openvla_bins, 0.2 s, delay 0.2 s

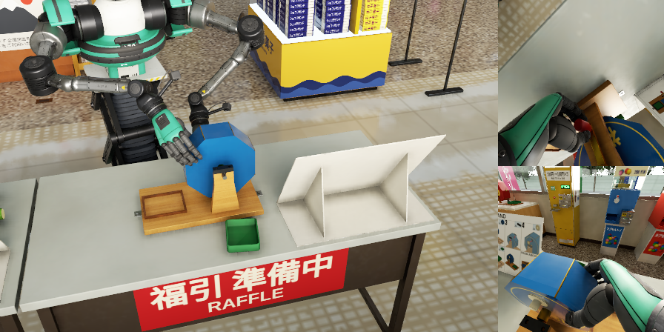R -154 -51 1393, 56 59 58, 24 55 -80, 75, tips 15 3 125, 21 93 125, 4 94 125, -13 94 121, -28 89 109. L -115 -25 1575, 24 55 -80, -3 -82 -57, 14, tips 15 -30 125, 21 -60 126, 4 -58 125, -13 -53 122, -27 -55 109. Base. Camera 951, -1 -82 -57

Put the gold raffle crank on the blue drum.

128 128 128 128 128 128 159 128 128 128 128 128 128 128 128 128 128 128 128 128 128 128 132 127 129 131 136 117 0 128 128 128 128 128 128 128 128 128 128 128 128 128 128 128 128 128 128
